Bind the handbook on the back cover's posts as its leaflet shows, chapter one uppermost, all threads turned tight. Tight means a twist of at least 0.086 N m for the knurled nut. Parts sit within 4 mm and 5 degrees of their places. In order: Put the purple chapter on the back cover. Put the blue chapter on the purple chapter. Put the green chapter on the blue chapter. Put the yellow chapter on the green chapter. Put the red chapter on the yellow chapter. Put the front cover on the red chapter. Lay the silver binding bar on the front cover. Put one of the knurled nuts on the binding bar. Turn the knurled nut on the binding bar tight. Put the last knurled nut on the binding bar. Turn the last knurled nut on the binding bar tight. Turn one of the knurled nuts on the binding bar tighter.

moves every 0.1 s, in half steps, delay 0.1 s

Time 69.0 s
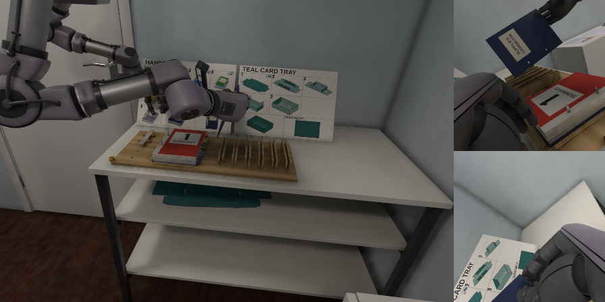C529 R509558436506512599594533491000t515540624i521553625m505551625r489550620l471549609e403547371 L435598502520590461410533528030t515476625i522431626m505431625r489460566l473462560e334526517

R474520502519492559500
R461534504518492561500
R446544504519494559500
R433556506517498556500
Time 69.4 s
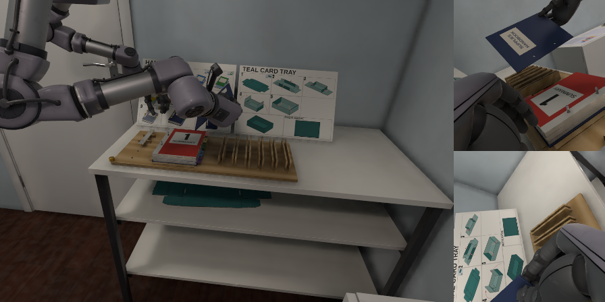C529 R502564437498500600572570501000t515540624i521553625m505551625r489550620l471549609e404545366 L436598502520590461410533528030t515476625i522431626m505431625r489460566l473462560e334526517

R422566508516502554500i499483491m500489494r500499500
R417576509514504553500
R422584508512504548500
R433590506509504543500
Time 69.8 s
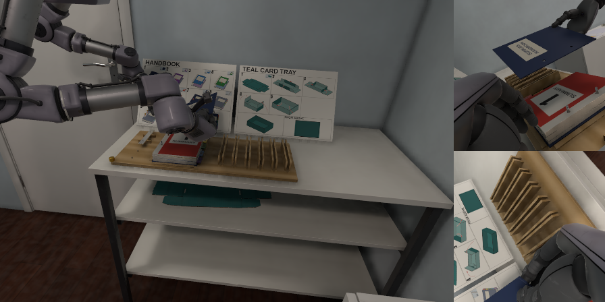C529 R487576438502490600546589508000t515540624i521552624m505551625r489551621l471549609e396543368 L435598502520590461410533528030t515476625i522431626m505431625r489460566l473462560e334526517

R446592505507504538500
R463574503502504526500
R480552502501502517500
R491530501
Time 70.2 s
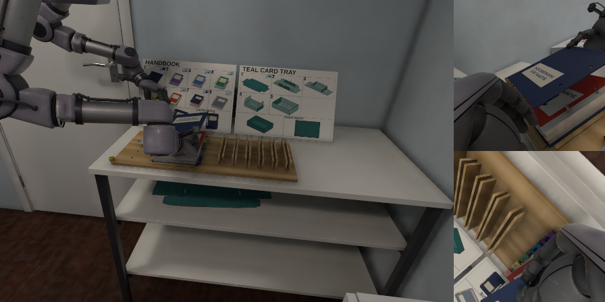C529 R477593439508487599524597510000t515540624i521552624m505551625r489551621l471549609e391544373 L435598502520590461410533528030t515476625i522431626m505431625r489460566l473462560e334526517

hold
hold
hold
R500500500499500502500
hold
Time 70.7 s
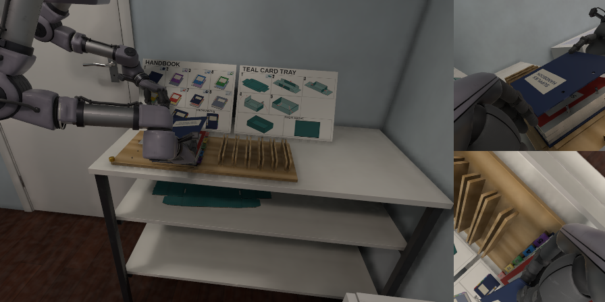C529 R477596439508488599522597510000t515540624i521552624m505551625r489551621l471549609e391544375 L435598502520590461410533528030t515476625i522431626m505431625r489460566l473462560e334526517

hold
Ri499485493r500498499
R500502500501500498500
R499508502501500492500
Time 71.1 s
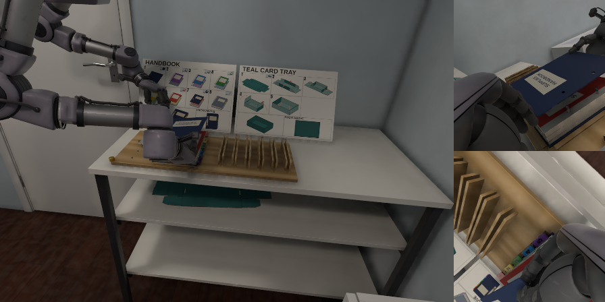C529 R477596439508488599521597510000t515540624i521552624m505551625r489551621l471549609e391544375 L435598502520590461410533528030t515476625i522431626m505431625r489460566l473462560e334526517

R499514502499500489500 L510502489498500499500
R499516504499500489500 L526506471492502498500
R499514502495500490500 L542508455487504496500
R500514500492502493500 L546508450485506495500
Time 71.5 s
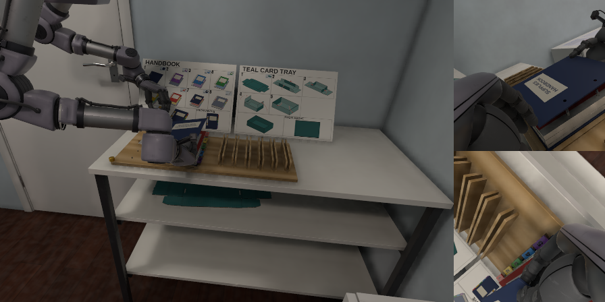C529 R476599440507488599528595509000t515540624i521552624m505551625r489551621l471549609e391545377 L439599498521588458410535528030t515476625i522431626m505431625r489460566l473462560e338531510

R500512500484504497500 L543506451485506495500
R500510500476506496500 L543508451485506495500
R499506502470508496500 L545508452485506495500
R499506502468510496500t504532483i499484492m500488493 L545508452485506495500
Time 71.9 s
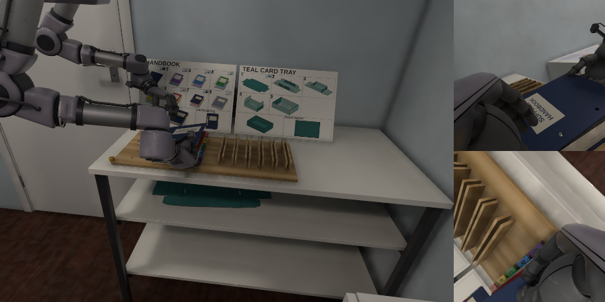C529 R477601440509499600532595498000t515540624i521553624m505551625r489550621l471549609e388545381 L447600488522583449413540527030t515476625i522431626m505431625r489460566l473462560e346537502

R499504502474508496500 L536506461489504496500
R500502500486504498500 L517502480494502498500
hold
hold
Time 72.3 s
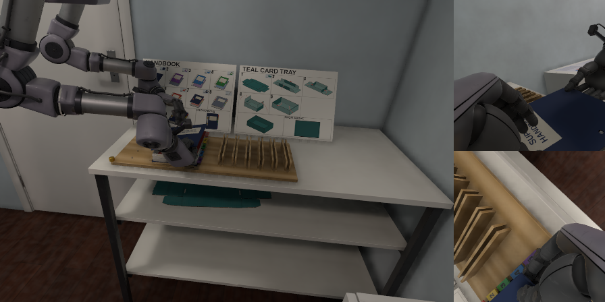C529 R477603440514516598534592480000t515541624i521554625m505551625r489550621l471549609e383544392 L454601480523578442415545527030t515476625i522431626m505431625r489460566l473462560e354542496

Rt504530484i498481491r500499500
R500500500498500499500t502516494i499490496m500494497 L500506500
Rt500501500i500500501m500499500r500500499 L500514500
R500500500496500501500t500499500i500501500m500501500r500501500l500501500 L499522502
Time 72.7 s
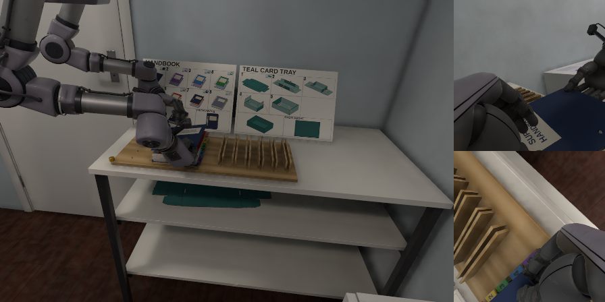C529 R477603440514517598534592479000t516541624i521554625m505552625r489550621l471549609e383544392 L454602480523578442415545527030t515476625i522431626m505431625r489460566l473462560e354542496

R500500500496500501500 L499524502
R499498502496500501500t500500499i500500499m500501499r500502500l500502500 L500520500
R502498501496500501500t500500499i500501499r500502500l500502500
R502498501494500500500t500496500i500505500m500505500r500505500l499504500 Lt498503500
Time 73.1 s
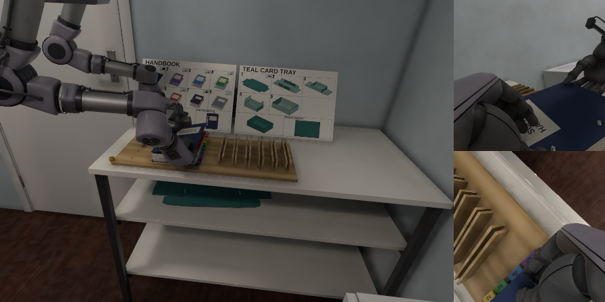C529 R476603440514520597533591476001t516539624i521556625m505554625r489553621l471551609e382544395 L454605481522578442415544527027t517473624i522431626m505431625r489460566l473462560e355543498

R502498501494500500500t499491501i501508500m500510500r499510500l498509500
R499500496t500493501i501509500m500511500r499509501l498511500 Lt497505501
R501504485m500507500 Lt496505501
R500510479t500499500m500502500 Lt496506501
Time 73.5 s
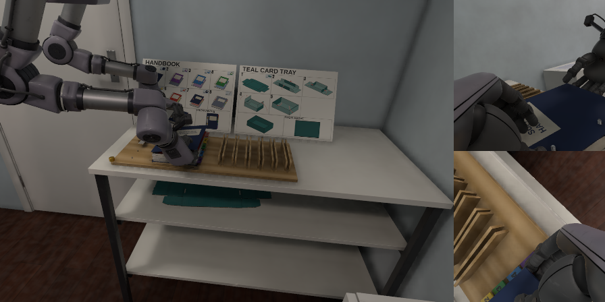C529 R477603440514523596533591474017t515532624i522566625m505562625r488561621l469561609e382543396 L454605481522578442414544527027t517473624i522431626m505431625r489460566l473462560e355543497

R499516479
R498514480m500499500 Lt496506501
R497508478i500497500 Lt496507501
R497500470m500499501 L498492499
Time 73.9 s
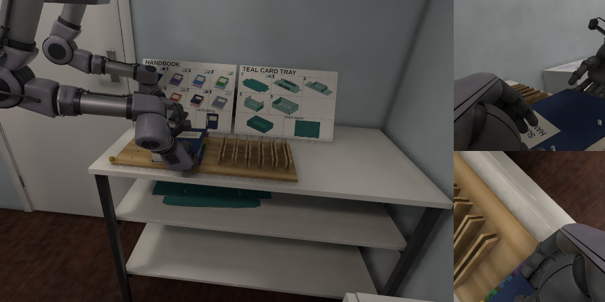C529 R476606435514523596533591474019t515531624i522568625m505563625r488563622l469563609e383543389 L454605481522578442415544527028t516474624i522431626m505431625r489460566l473462560e355543497

R497492457i500496500 L494470504502498501500t496507501
R500482448i500497500m500499500 L481460519506498502500t497506501
R507472446 L464470539511496504500t501499500
R515462448i500498500 L450486557517494506500t503496500
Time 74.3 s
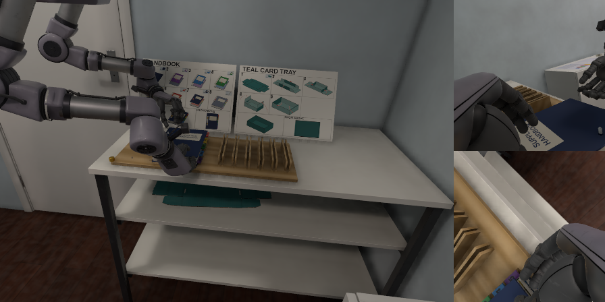C529 R476604426514523596533591473017t515531624i522564625m505562625r488563622l469563609e383541380 L452600483522580444414543527035t512481625i522431626m505431625r489460566l473462560e352541497

R519458449 L443492566520492504500t503495499
R516466459 L442494563520494504500
R509482478 L442494563519494506500
L454494552515494505500
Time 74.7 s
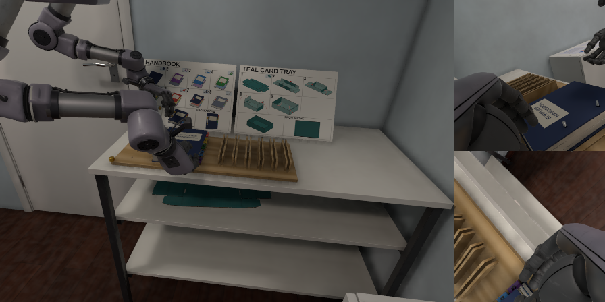C529 R479596417514523596533591473016t515531624i522562625m505562625r488563622l469563609e386536362 L440599496521587456411536528030t515476624i522431626m505431625r489460566l473462560e339532509

L476496528
hold
hold
hold
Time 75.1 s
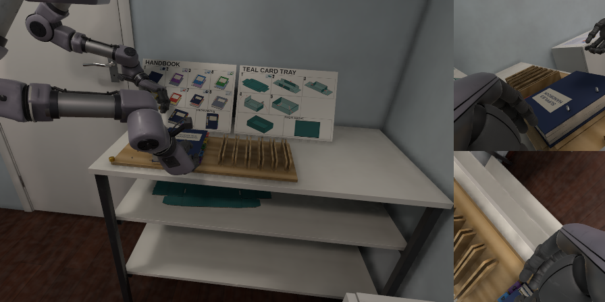C529 R480596417514523596533591474016t515531624i522562625m505562625r488563622l469563609e387536361 L436598502521590461410533528030t515476624i522431626m505431625r489460566l473462560e334526517

R499496502 L500496500
R500482500e500484500 L500484500e501484496
R500466500e500466500 L500466500e501466496
R500450500e500452500 L500452500e499452497
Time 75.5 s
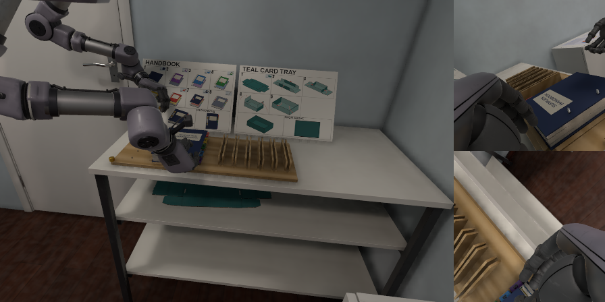C529 R479592417514523596533591474016t515531624i522562625m505562625r488563622l469563609e387532361 L436594502521590461410533528030t515476624i522431626m505431625r489460566l473462560e334523517

R500446500e499452496 L500446500e498452499
R500448500e499454496 L500448500e498454499
R500456500e500456500 L500456500e501456498
R500462500e501458504 L500462500e503458497
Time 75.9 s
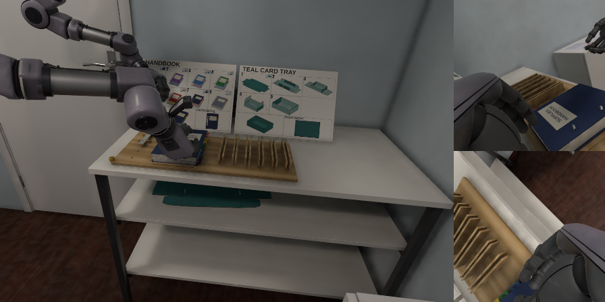C529 R479582417514523596533591474016t515531624i522562625m505562625r488563622l469563609e386523360 L436584502521590461410533528030t515476624i522431626m505431625r489460566l473462560e333513517

R500472500e502462507 L500472500e506464496
hold
R500498500
hold
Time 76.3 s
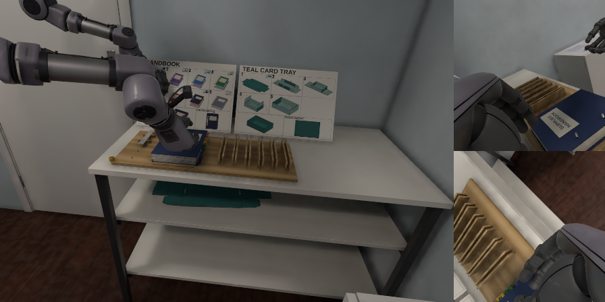C529 R479579417514523596533591474016t515531624i522562625m505562625r488563622l469563609e387518361 L436581502521590461410533528030t515476624i522431626m505431625r489460566l473462560e334508517

hold
hold
B500499500
B498494500
B496485500
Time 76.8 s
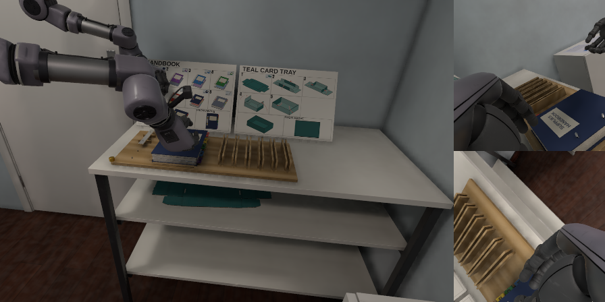C529 R480578417514523596533591474016t515531624i522562625m505562625r488563622l469563609e387518360 L436580501521590461410533528030t515476624i522431626m505431625r489460566l473462560e334508516

B493474500
B491464500
B489456500
B487449499
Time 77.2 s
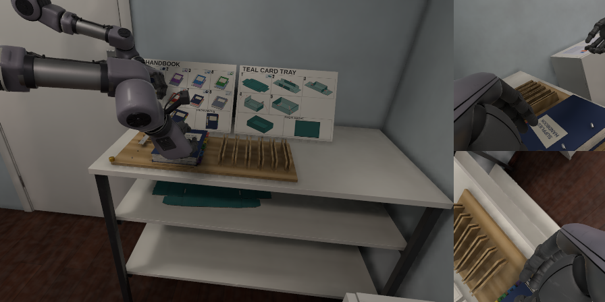C529 R479578405514523596533591474016t515531624i522562625m505562625r488563622l469563609e386518351 L435580490521590461410533528030t515476624i522431626m505431625r489460566l473462560e334508507

B486442499
B485437499
B483432500
B482431499
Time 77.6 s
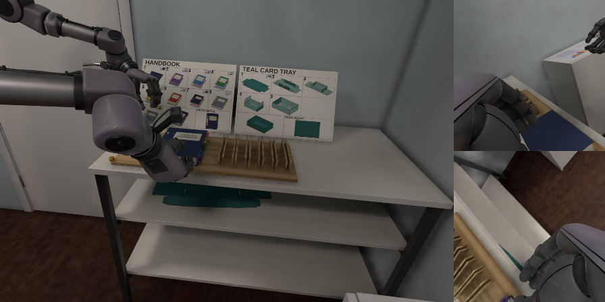C529 R479578376514523596533591474016t515531624i522562625m505562625r488563622l469563609e386518320 L436580461521590461410533528030t515476624i522431626m505431625r489460566l473462560e334508476

B482430499
B483431499
B483433500
B484437500
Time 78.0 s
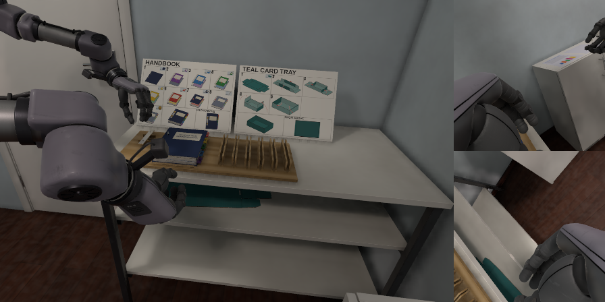C529 R479578350515523596533591473016t515531624i522562625m505562625r488563622l469563609e386518297 L436580434521590461410533528030t515476624i522431626m505431625r489460566l473462560e334508454

B485440499
B487448499
B488453499
B490463500
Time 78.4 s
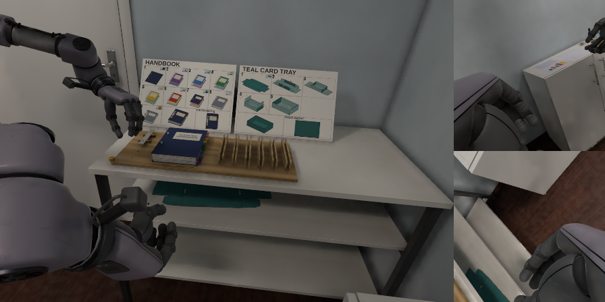C529 R479578323515523596533591473016t515531624i522562625m505562625r488563622l469563609e386518267 L435580407520590461410533528030t515476624i522431626m505431625r489460566l473462560e334508424

B493471500
B496482500
B498491500
hold
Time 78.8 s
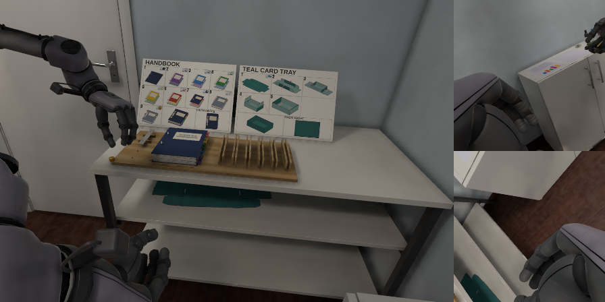C529 R479578314515523596533591473016t515531624i522562625m505562625r488563622l469563609e385518259 L435580399521590461410533529030t515476624i522431626m505431625r489460566l473462560e334508415

hold
hold
hold
hold
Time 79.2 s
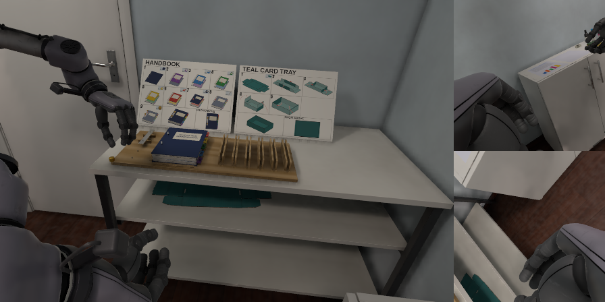C529 R479578314515523596533591473016t515531624i522562625m505562625r488563622l469563609e385518258 L435580399521590461410533529030t515476624i522431626m505431625r489460566l473462560e334508415

hold
L497512554509494505500
L493524607517488512500
L491530638520486515500
L492532636520486515500
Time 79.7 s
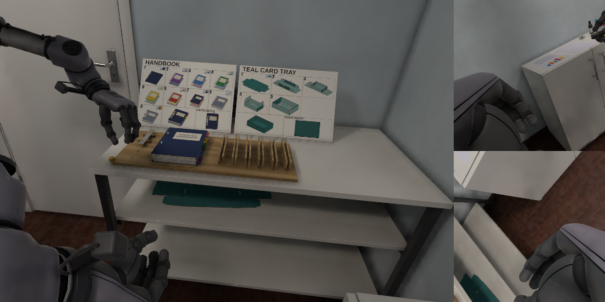C529 R479578314515523596533591474016t515531624i522562625m505562625r488563622l469563609e385518258 L434584413517593468407526526030t515476624i522431626m505431625r489460566l473462560e335504431

L492532634521486513500
L492532634523484514500
L491532638523484514500
L492534636523484514500
